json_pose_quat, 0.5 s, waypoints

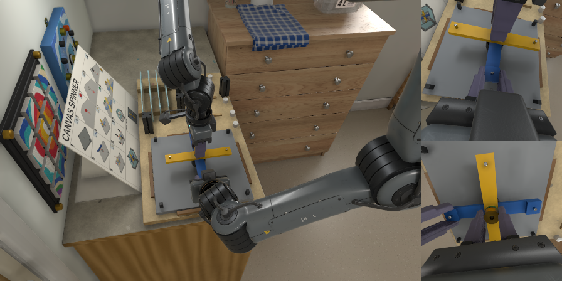R 276 -40 915, 0 -1 -100, 9 -100 1, 28. L 275 54 888, 0 -74 -68, -100 0 0, 27. Base. Camera 373 506 1572, -16 -65 -74, -98 19 4
{"right": {"position": [0.276, -0.040, 0.915], "rotation": [0.003, 0.999, 0.044, -0.001], "gripper": 0.028}, "left": {"position": [0.275, 0.054, 0.888], "rotation": [0.284, 0.647, -0.648, 0.285], "gripper": 0.027}, "base": [0.000, 0.000, 0.000]}

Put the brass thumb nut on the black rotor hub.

{"right": {"position": [0.277, -0.039, 0.913], "rotation": [0.003, 0.995, -0.104, -0.002], "gripper": 0.000}, "left": {"position": [0.275, 0.054, 0.889], "rotation": [0.284, 0.647, -0.647, 0.285], "gripper": 0.000}}
